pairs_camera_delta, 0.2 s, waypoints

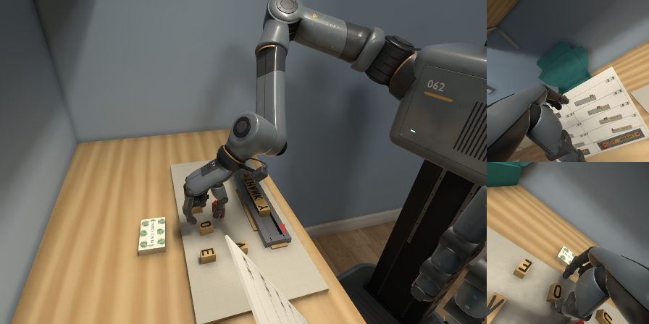R -89 121 644, -5 84 54, -98 7 -20, 21, tips 17 20 124, 26 72 125, 6 43 75, -13 40 66. L 184 76 212, -4 84 53, 86 -24 45, 96, tips 17 13 122, 29 -106 123, 6 -107 125, -18 -107 121. Base. Camera 509, 4 -84 -53

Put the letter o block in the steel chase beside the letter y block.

R: position x=+1 y=+7 z=+4 rotation rx=+0.0 ry=+0.4 rz=+0.3 grip=+1 thumb thumb_x=+0 thumb_y=+0 thumb_z=+0 index index_x=+0 index_y=+0 index_z=+0 middle middle_x=+0 middle_y=+0 middle_z=+0 ring ring_x=+0 ring_y=+0 ring_z=+0 | L: position x=+0 y=+0 z=+0 | base forward=+0 left=+0 turn_left=+0.0
